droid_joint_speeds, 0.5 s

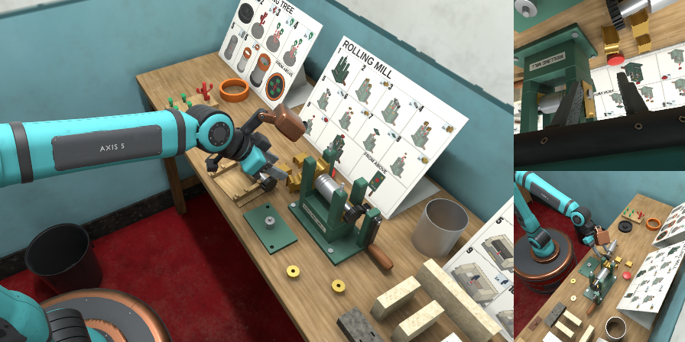R joints 6 -12 120 -19 31 27, 660 -97 138, 64 -23 -73, 33 94 -1, 47. Camera 226 -553 800, 43 53 -73, 77 -64 0

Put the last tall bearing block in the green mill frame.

[-0.11, 0.15, 0.09, -0.71, -0.19, 0.85, 0.57]
